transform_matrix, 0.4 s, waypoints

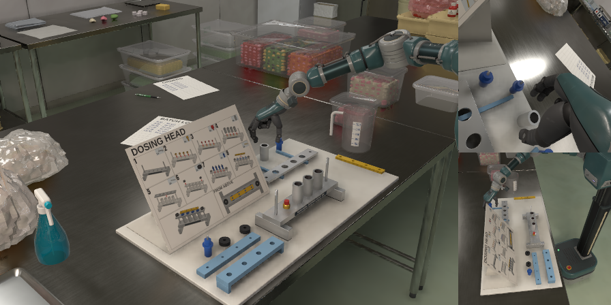R 707 -224 108, -1 1 -100, 94 35 -1, 59, tips 15 10 125, 24 84 125, 6 84 125, -10 40 66, -22 39 60. Base. Camera 63 1232 861, 43 -78 -45, -88 -47 -1
matrix: -0.349 0.937 -0.014 0.707 0.937 0.349 0.008 -0.224 0.012 -0.011 -1.000 0.108; gripper: 0.059; thumb: 0.015 0.010 0.125; index: 0.024 0.084 0.125; middle: 0.006 0.084 0.125; ring: -0.010 0.040 0.066; little: -0.022 0.039 0.060
base: 0.000 0.000 0.000

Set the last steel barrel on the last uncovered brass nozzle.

matrix: -0.351 0.936 -0.009 0.726 0.936 0.351 0.004 -0.248 0.007 -0.007 -1.000 0.091; gripper: 0.060; thumb: 0.015 0.009 0.125; little: -0.021 0.040 0.059
